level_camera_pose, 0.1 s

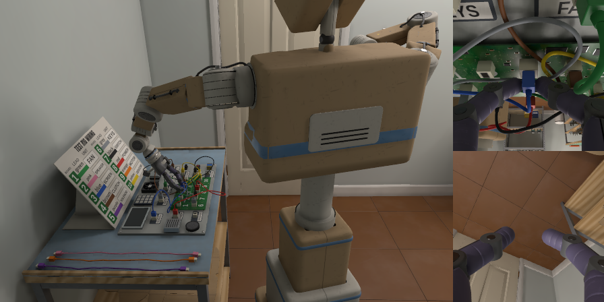R 438 541 1277, -7 98 16, -89 0 -45, 26, tips 0 -21 146, 0 21 147. L -210 727 1166, 59 81 -6, 7 3 100, 10, tips 0 14 145, 0 -13 146. Base. Camera 772, -2 45 89, 100 5 0
R609635569493598516411500455026t500500500i500500500 L447682541559581494507503600010t500500500i500500500 B500500500

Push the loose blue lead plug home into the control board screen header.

Rt500499500i500501500 L447682542559581494507503600026t500508501i500493501
